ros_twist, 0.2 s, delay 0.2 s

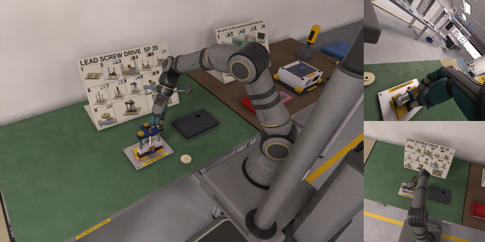R 413 203 143, 1 0 -100, -43 90 -1, 12, tips 14 27 105, 20 51 106, 6 51 105. Base. Camera -170 599 788, 57 -49 -66, -59 -80 9

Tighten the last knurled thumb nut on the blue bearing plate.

twist: {linear: {x: -0.082, y: -0.052, z: 0.032}, angular: {x: 0.03, y: 0.00, z: 0.03}}
gripper: {position: 0.013}
thumb: {thumb_x: -0.019, thumb_y: 0.022, thumb_z: -0.005}
index: {index_x: 0.000, index_y: 0.000, index_z: 0.000}
middle: {middle_x: 0.001, middle_y: 0.015, middle_z: 0.006}
cmd_vel: {linear: {x: 0.000, y: 0.000}, angular: {z: 0.00}}
